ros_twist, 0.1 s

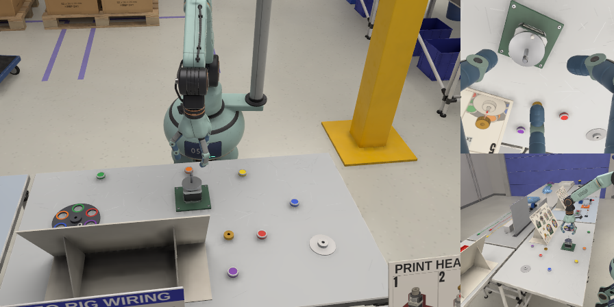R 399 -6 168, 0 0 -100, 0 100 0, 75, tips 0 -53 147, 36 21 144, -36 21 144. Base. Camera 1454 64 990, -79 2 -61, 1 100 2

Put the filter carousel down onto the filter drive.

twist: {linear: {x: 0.006, y: -0.045, z: -0.080}, angular: {x: 0.00, y: 0.00, z: 0.00}}
gripper: {position: 0.054}
thumb: {thumb_x: 0.000, thumb_y: 0.036, thumb_z: -0.020}
index: {index_x: -0.031, index_y: -0.016, index_z: -0.023}
middle: {middle_x: 0.036, middle_y: -0.016, middle_z: -0.023}
cmd_vel: {linear: {x: 0.000, y: 0.000}, angular: {z: 0.00}}
